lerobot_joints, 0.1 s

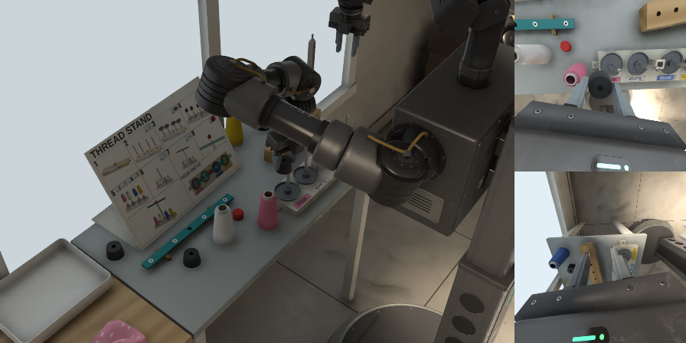R joints 120 37 -127 96 -70 21 -135, 550 -341 253, 0 0 -100, -99 -17 0, 38. L joints 106 17 -110 126 -69 -7 2, 438 113 181, 17 -5 -98, -27 -96 0, 42. Torso joints 732. Camera -302 1138 1309, 46 -57 -68, -78 -63 0
{"right_j1.pos": 119.6, "right_j2.pos": 37.3, "right_j3.pos": -126.6, "right_j4.pos": 96.2, "right_j5.pos": -70.0, "right_j6.pos": 21.0, "right_j7.pos": -134.8, "right_grip.pos": 35, "left_j1.pos": 105.5, "left_j2.pos": 16.7, "left_j3.pos": -110.3, "left_j4.pos": 126.3, "left_j5.pos": -69.0, "left_j6.pos": -7.1, "left_j7.pos": 2.1, "left_grip.pos": 38, "t1.pos": 732.1}

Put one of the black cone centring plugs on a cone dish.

{"right_j1.pos": 119.6, "right_j2.pos": 37.3, "right_j3.pos": -126.6, "right_j4.pos": 96.2, "right_j5.pos": -70.0, "right_j6.pos": 21.0, "right_j7.pos": -134.8, "right_grip.pos": 35, "left_j1.pos": 105.4, "left_j2.pos": 15.5, "left_j3.pos": -109.9, "left_j4.pos": 126.0, "left_j5.pos": -69.1, "left_j6.pos": -7.1, "left_j7.pos": 3.0, "left_grip.pos": 31, "t1.pos": 732.1}
